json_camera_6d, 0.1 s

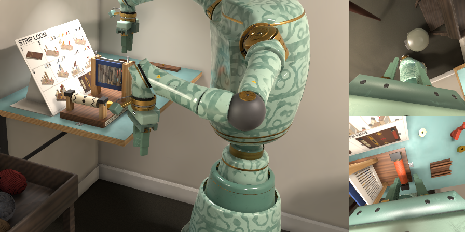R -197 -279 1978, -8 92 39, 36 -34 87, 36. L -93 85 1319, -8 91 41, -40 -40 82, 43. Base. Camera 741, 7 -91 -40
{"right": {"position": [-0.197, -0.279, 1.978], "rotation": [-0.930, -0.207, 0.305, 0.360, -0.340, 0.869], "gripper": 0.036}, "left": {"position": [-0.093, 0.085, 1.319], "rotation": [-0.912, 0.102, -0.398, -0.403, -0.402, 0.822], "gripper": 0.043}, "base": [0.000, 0.000, 0.000]}

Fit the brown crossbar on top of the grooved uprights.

{"right": {"position": [-0.178, -0.280, 2.032], "rotation": [-0.933, -0.200, 0.299, 0.354, -0.352, 0.867], "gripper": 0.042}, "left": {"position": [-0.093, 0.085, 1.319], "rotation": [-0.912, 0.101, -0.398, -0.403, -0.401, 0.822], "gripper": 0.043}, "base": [0.000, 0.000, 0.000]}
